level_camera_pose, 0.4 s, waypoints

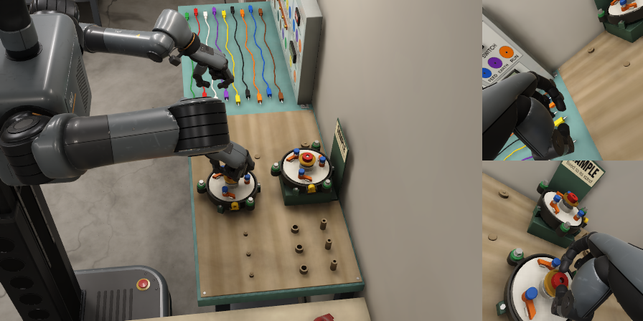R -13 1074 933, 0 100 0, 98 0 -22, 9, tips 17 27 108, 25 62 109, 6 45 64, -13 42 57. L -68 1032 1223, 0 100 0, -99 0 -11, 9, tips 17 -28 108, 25 -64 109, 6 -44 75, -13 -40 66. Base. Camera 1148, 1 74 67, 100 -1 0
R497768483500600500598500478009t500500500i500500500m500500500r500500500 L483758556500600500401500489009t500500500i500500500m500500500r500500500 B500500500

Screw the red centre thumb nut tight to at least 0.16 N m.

R496769483500600500565500424000t502511495i499489494m500500501 L483758556500600500401500488009
